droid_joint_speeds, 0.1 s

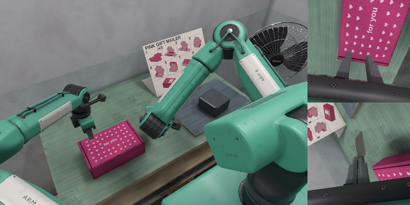R joints 116 9 -121 117 -116 91 51, 562 -58 184, 69 -36 -63, -53 34 -78, 0. L joints 112 34 -119 93 107 -73 -38, 633 191 163, 0 0 -100, -100 0 0, 29. Torso joints 619. Base. Camera 5 256 866, 63 -37 -68, -52 -85 -2

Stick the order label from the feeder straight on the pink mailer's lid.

[-0.06, -0.55, -0.16, -0.13, -0.81, -0.16, -0.17, 1.00, -0.04, -0.02, -0.01, -0.05, 0.00, 0.03, 0.05, 0.74, 0.016, 0.000, 0.000, 0.00]
